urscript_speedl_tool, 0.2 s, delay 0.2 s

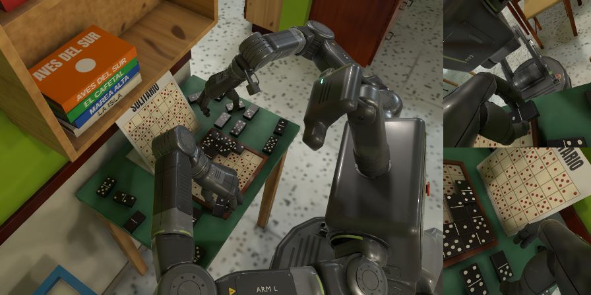R -1 821 688, 7 100 0, -100 7 -5, 64, tips 16 7 124, 23 86 125, 6 87 125, -10 40 66, -22 39 59. L 0 821 387, 0 100 0, -97 1 26, 23, tips 15 -27 125, 24 -64 126, 6 -65 125, -10 -43 56, -22 -42 51. Base. Camera 877, 0 83 56, 100 0 0

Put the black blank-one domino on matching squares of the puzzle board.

speedl(in_tool([-0.170, 0.064, 0.033, -0.14, 0.03, 1.06]), a=5) # right
rq_move(84) # right
set_thumb([0.000, 0.000, 0.000]) # right
set_index([0.000, 0.000, 0.000]) # right
set_middle([0.000, 0.000, 0.000]) # right
set_ring([0.000, 0.000, 0.000]) # right
set_little([0.000, 0.000, 0.000]) # right
speedl(in_tool([-0.192, -0.129, 0.007, 0.04, -0.06, -1.51]), a=5) # left
rq_move(233) # left
set_thumb([0.000, 0.000, 0.000]) # left
set_index([0.000, 0.000, 0.000]) # left
set_middle([0.000, 0.000, 0.000]) # left
set_ring([0.000, 0.000, 0.000]) # left
set_little([0.000, 0.000, 0.000]) # left
set_base([0.000, 0.000, 0.00])
